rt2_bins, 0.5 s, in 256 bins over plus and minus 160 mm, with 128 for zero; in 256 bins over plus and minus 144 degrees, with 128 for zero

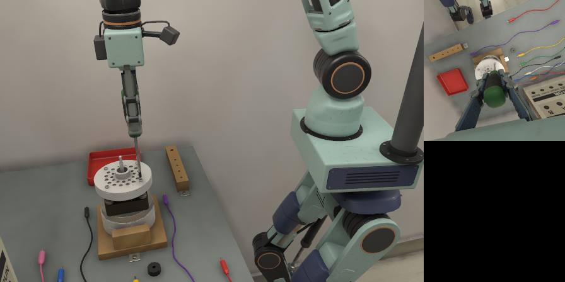R 487 140 302, 0 1 -100, -11 99 1, 26. Base. Camera 384 810 642, -6 -86 -51, -100 7 0

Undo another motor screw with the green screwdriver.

0 134 131 134 128 128 99 255 128 128 128
